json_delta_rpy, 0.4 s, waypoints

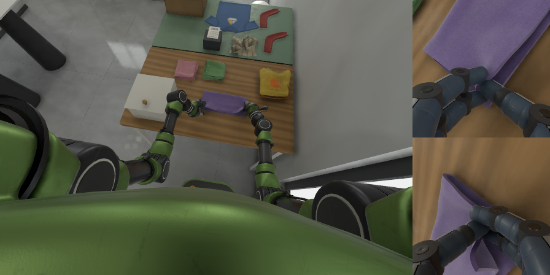R 626 -148 33, 61 17 -77, -68 -40 -62, 0, tips 0 0 142, 12 -3 143, -12 5 147. L 601 110 31, 65 -31 -70, -74 -48 -48, 0, tips 0 6 144, 12 -2 147, -12 2 146. Base. Camera 88 8 871, 35 5 -93, 15 -99 0

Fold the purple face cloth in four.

{"right": {"position": {"x": -0.7, "y": -0.2, "z": -0.8}, "rotation": {"roll": 0.1, "pitch": 0.0, "yaw": 0.0}, "thumb": {"thumb_x": 0.0, "thumb_y": 15.5, "thumb_z": -11.0}, "index": {"index_x": 0.0, "index_y": -9.0, "index_z": -6.5}, "middle": {"middle_x": 0.0, "middle_y": -18.0, "middle_z": -11.0}}, "left": {"position": {"x": -1.9, "y": -0.4, "z": -1.5}, "thumb": {"thumb_x": 0.0, "thumb_y": -20.5, "thumb_z": -13.5}, "index": {"index_x": 0.0, "index_y": 16.5, "index_z": -10.5}, "middle": {"middle_x": 0.0, "middle_y": 13.5, "middle_z": -9.5}}}
